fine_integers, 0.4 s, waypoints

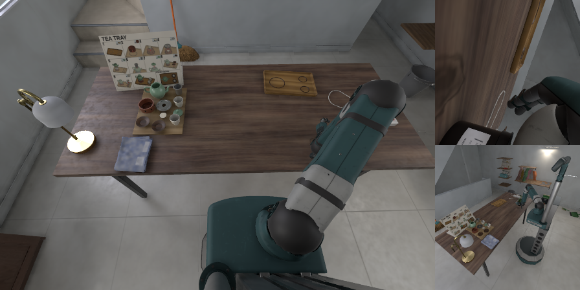R 532 -402 72, 18 -87 -46, 98 20 0, 96, tips 15 -12 123, 21 105 124, 4 107 126. Base. Head 0 60. Camera 7 173 848, 50 0 -87, 0 -100 0
53150,-40154,7235,13627,16778,-8268,9600,1547,-1214,12304,2097,10548,12429,388,10689,12552,0,0,0,17,10465

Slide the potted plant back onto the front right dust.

53953,-45705,4273,14187,16438,-8631,9600,1551,-1208,12307,2092,10559,12447,384,10690,12552,4,0,-3,25,10464
